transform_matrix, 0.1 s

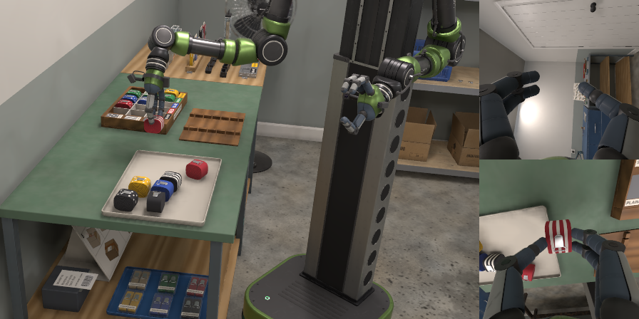R 464 -420 124, 0 -1 -100, -86 -52 0, 33, tips 0 -25 145, 12 25 146, -12 25 147. L 441 220 349, 98 -6 16, 17 11 -98, 55, tips 0 37 135, 12 -35 135, -12 -36 136. Base. Camera 1642 870 845, -70 -56 -44, -65 76 7
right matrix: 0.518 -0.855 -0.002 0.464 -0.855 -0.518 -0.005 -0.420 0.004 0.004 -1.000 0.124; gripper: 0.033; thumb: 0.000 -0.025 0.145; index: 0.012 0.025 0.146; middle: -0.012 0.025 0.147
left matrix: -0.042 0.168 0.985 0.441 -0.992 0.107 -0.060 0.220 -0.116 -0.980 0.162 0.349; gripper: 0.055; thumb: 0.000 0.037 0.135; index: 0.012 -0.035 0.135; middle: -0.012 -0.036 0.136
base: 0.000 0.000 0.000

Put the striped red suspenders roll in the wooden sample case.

right matrix: 0.525 -0.851 -0.010 0.411 -0.851 -0.525 -0.008 -0.501 0.002 0.013 -1.000 0.123; gripper: 0.019; thumb: 0.000 -0.016 0.143; index: 0.012 0.019 0.145; middle: -0.012 0.016 0.145
left matrix: -0.041 0.166 0.985 0.441 -0.993 0.107 -0.059 0.221 -0.115 -0.980 0.161 0.349; thumb: 0.000 0.037 0.134; index: 0.012 -0.036 0.136
